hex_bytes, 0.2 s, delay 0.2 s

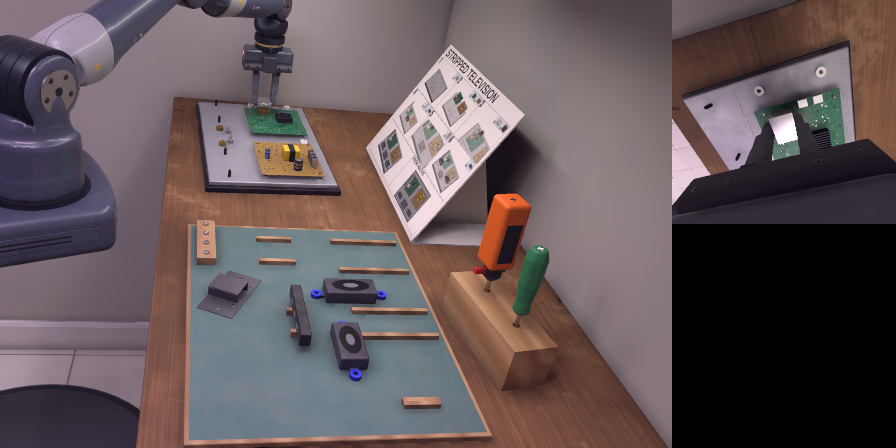R -91 570 1591, 0 100 0, 98 0 22, 31. Base. Camera 635, 7 48 87, 99 -14 0

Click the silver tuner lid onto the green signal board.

803807801800800800FFF800800800
